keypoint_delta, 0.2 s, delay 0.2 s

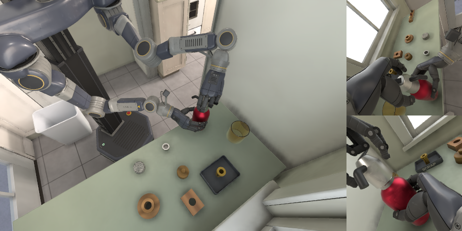R 122 650 401, 91 28 32, 33 1 -94, 67, tips 16 7 125, 21 88 125, 4 90 125, -13 89 122, -27 86 109. L 122 533 400, 1 100 -2, 39 2 92, 65, tips 15 -6 124, 24 -86 126, 6 -86 125, -10 -40 65, -22 -40 56. Camera 736, -1 85 53, 100 1 0

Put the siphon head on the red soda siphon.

R500500500506501487496500514t501547487i499474497m500485498r501493500l500500500 L522481526468511449496476454t500500500i500499500m500500500r500499502l500500504
